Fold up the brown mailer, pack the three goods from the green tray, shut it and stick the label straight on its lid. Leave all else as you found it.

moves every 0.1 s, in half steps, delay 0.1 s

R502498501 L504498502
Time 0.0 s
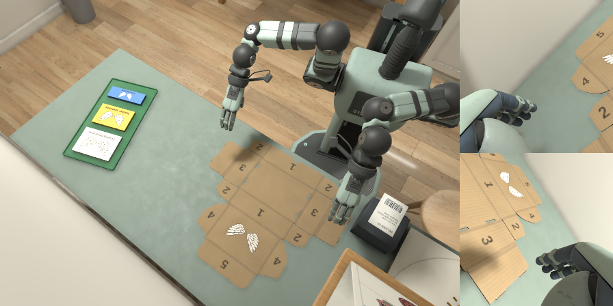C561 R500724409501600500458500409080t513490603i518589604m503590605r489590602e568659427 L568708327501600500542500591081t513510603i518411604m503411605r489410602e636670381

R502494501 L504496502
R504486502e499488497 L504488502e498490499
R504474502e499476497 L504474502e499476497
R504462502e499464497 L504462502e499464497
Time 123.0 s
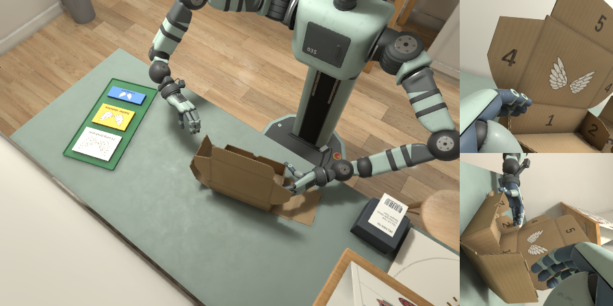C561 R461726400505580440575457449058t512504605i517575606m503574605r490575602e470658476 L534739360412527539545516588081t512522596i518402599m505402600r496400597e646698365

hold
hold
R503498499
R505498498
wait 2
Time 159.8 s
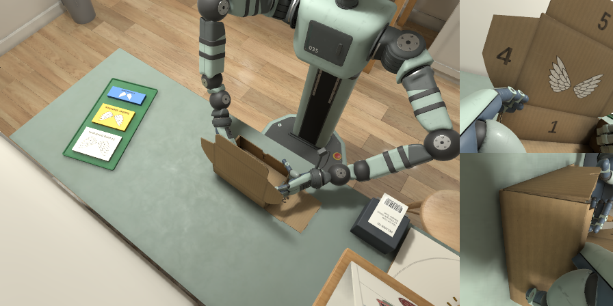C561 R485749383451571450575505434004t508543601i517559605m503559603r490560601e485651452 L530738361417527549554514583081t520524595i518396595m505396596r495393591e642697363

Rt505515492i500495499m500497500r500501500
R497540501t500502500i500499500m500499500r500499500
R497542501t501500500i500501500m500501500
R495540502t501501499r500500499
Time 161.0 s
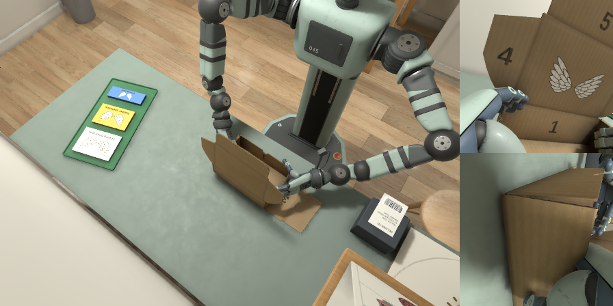C561 R486751382452573451576506435008t506536603i517557605m503558604r490559601e485652451 L530738361417527549554514583081t520525595i518396595m505396596r495393591e642698363

Rt504511496i500497500m500497500r500497500
R491530505i500498500m500499500r500499500
R495524502t505506497i500503500m500503500r500503500
R497514501t507494499i501508500m500509500r500508500
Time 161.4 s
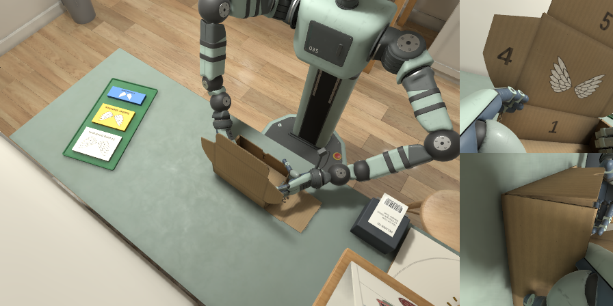C561 R486751382452573451575506435006t507537602i517556605m503556604r490556601e485652451 L530738361417527549554514583081t520525595i518396595m505396596r495393591e642698363

R500502500t509482501i501513500m501513501r500511501
R500494500t508476500i501509500m500509501
R501490498t502480502m500504501e494500508 Lt492500500
R502484496t498489501
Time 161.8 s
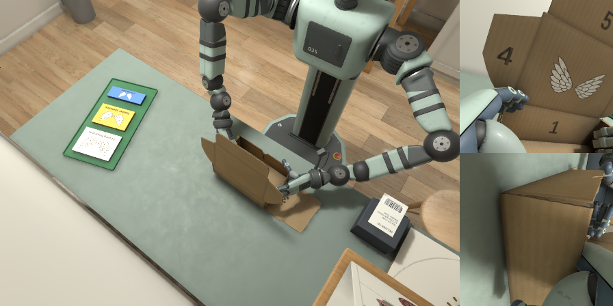C561 R486750382451572450576507436036t516519603i518567605m503568605r489567602e486651452 L530738361417527549554514583081t521525595i518396595m505396596r496394591e642697363

R504478497
R506470501501500498500
R513462506503500490500
R519448512507508481500
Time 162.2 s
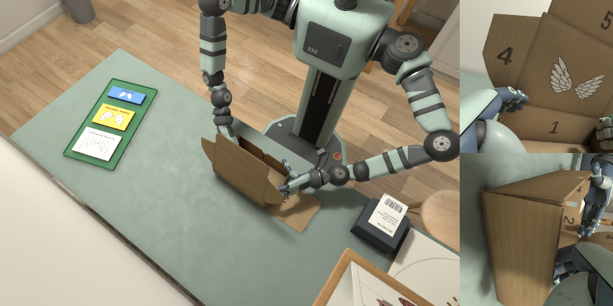C561 R487744382452572450576506436043t513512604i518568605m503568605r489567602e487647454 L530738361417527549554514583081t521526594i518396595m505396596r496394591e642697363

R522434515516526472500
R522436511520542468500
R521458499517550466500
R519482489510552467500
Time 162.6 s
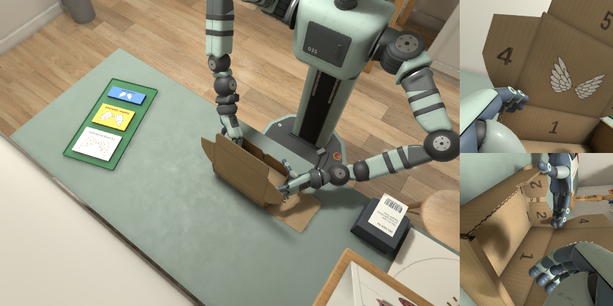C561 R492732385460585467561498421043t513512604i518568605m503568605r489568602e492635460 L530738361417527549554514583081t520525595i518396595m505396596r496394591e642697363

R516492486506554465500
R516494486505556467500
R516494486505556467500
R516494486505554467500
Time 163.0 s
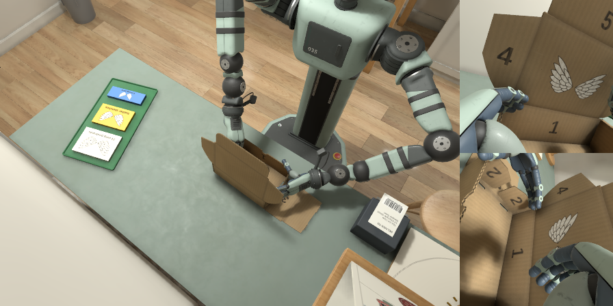C561 R497730382473595485524492403043t513512604i518568605m503568605r489568602e498631458 L530738361417527549554514583081t521525595i518396595m505396596r496394591e642697363

R514496485505554467500
R513504487504554469500
R512514486503554468500
R512526486501554467500
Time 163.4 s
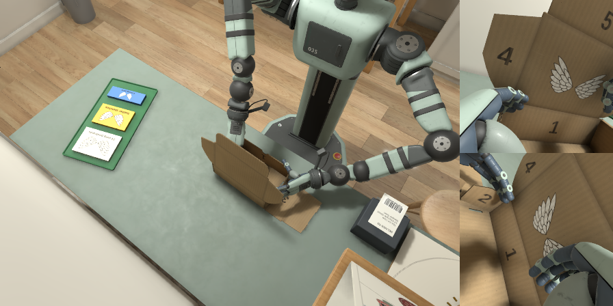C561 R500730379492600495482494402043t513512604i518568605m503568605r489568602e502631454 L530738361417527549554514583081t521525595i518396595m505396596r496394591e642697363

R508536484498556468500
R507546486497552470500
R506556487495546473500
R504564491496534480500
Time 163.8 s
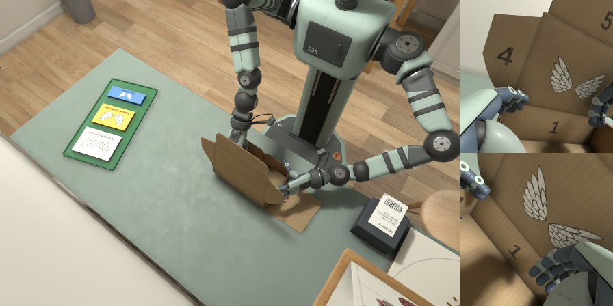C561 R503738376513599492445501416043t513512604i518568605m503568605r489568602e502637447 L530738361417527549554514583081t521525595i518396595m505396596r496394591e642697363

R503572495498518490500
R501564498
R500544500
R499526502
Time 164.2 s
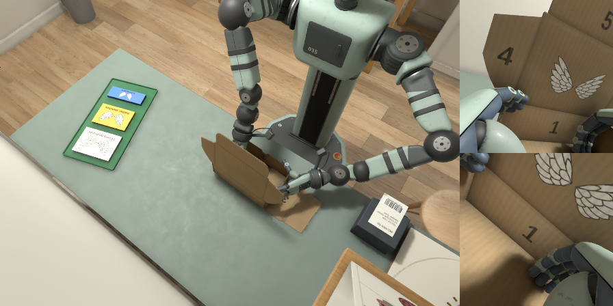C561 R504752375518598489436504424043t513512604i518568605m503568605r489568602e501648440 L530738361417527549554514583081t521525595i518396595m505396596r496394591e642697363

R499522502r500501500
R499526502
R500524504r500503501
Rm500504502r500504502
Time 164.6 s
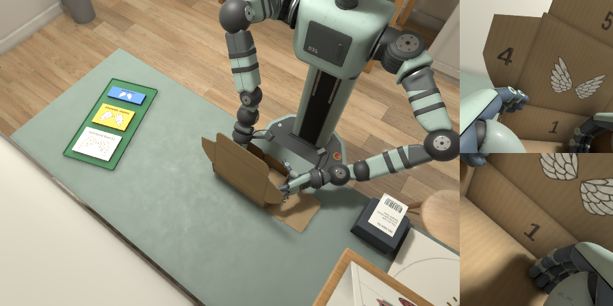C561 R503753374516598487435501424042t513512604i518568605m504565603r490565601e501650439 L530738361417527549554514583081t521525595i518396595m505396596r495394591e642697363

Rr499505502
Rm500505503r499506502
Rr499507502 L499514502t494501499i500500499m498499499r496501501
Rm499506503 L499502502t493503498i500497498m498497498r496499499
Rr499508502 L503484499t494506495i500495496m498494496r496497497
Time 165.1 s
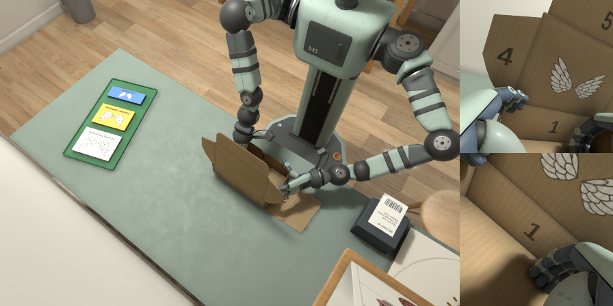C561 R503753374516598487435500424042t513512604i518568605m504565604r490565601e501650439 L530738361417528549554514583081t519525595i518396595m505396596r495393591e642697363

Rm499507503 L510466494t495506494i500494495m499494495r496496497
Rr499509502 L521450486498502499500t497504495r497496497
Rm499509504r499510503 L537440476492510498500m500498498r498498499
Rr499511503 L542448469482520496500
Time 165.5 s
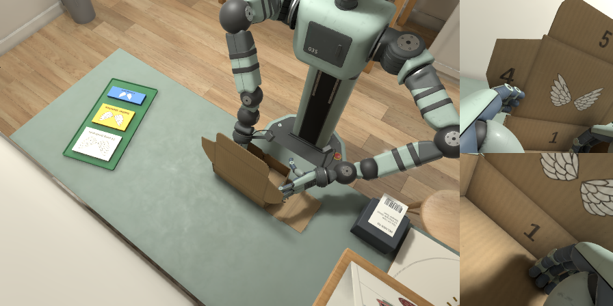C561 R503753374516598487435500424042t513512604i518568605m503565604r490565601e501650439 L534730359419529550555513582081t513531589i518390590m504390591r490389588e646692363

Rm499510504 L535472466469532491500
Rr499511501 L522494464460540487500
Rr499511501 L518502464455544487500
Rm500510502r499512501 L517502466455544487500
